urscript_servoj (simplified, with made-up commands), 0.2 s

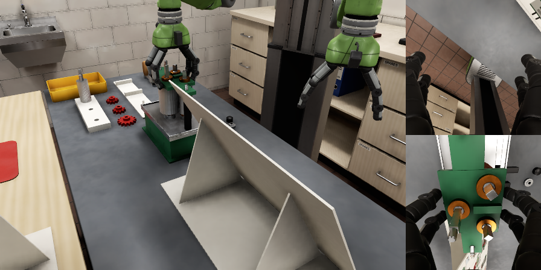R joints -15 1 73 34 127 138 -18, 544 -77 1042, 0 0 -100, -94 34 0, 81, tips 18 -51 147, 18 47 147, -18 47 147, -18 -47 147. L joints 20 -19 81 55 110 160 -162, 456 337 1060, 0 0 -100, 32 -95 0, 126, tips 18 74 147, 18 -74 147, -18 -74 147, -18 74 147. Torso joints 827. Base. Camera 1089 503 1345, -64 -56 -52, -65 76 -1
right: servoj([-0.2533, 0.0261, 1.2726, 0.5875, 2.2232, 2.4122, -0.3158])
right: rq_move(91)
right: set_thumb([0.018, -0.051, 0.147])
right: set_index([0.018, 0.047, 0.147])
right: set_middle([-0.018, 0.047, 0.147])
right: set_ring([-0.018, -0.047, 0.147])
left: servoj([0.3548, -0.3325, 1.4081, 0.9662, 1.9133, 2.7893, -2.8296])
left: rq_move(0)
left: set_thumb([0.018, 0.074, 0.147])
left: set_index([0.018, -0.074, 0.147])
left: set_middle([-0.018, -0.074, 0.147])
left: set_ring([-0.018, 0.074, 0.147])
set_torso([0.827])
set_base([0.000, 0.000, 0.0000])

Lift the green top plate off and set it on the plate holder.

right: servoj([-0.2530, 0.0273, 1.2718, 0.5870, 2.2235, 2.4119, -0.3159])
right: rq_move(162)
right: set_thumb([0.018, -0.029, 0.145])
right: set_index([0.018, 0.019, 0.143])
right: set_middle([-0.018, 0.017, 0.143])
right: set_ring([-0.018, -0.018, 0.143])
set_base([0.000, 0.000, 0.0001])
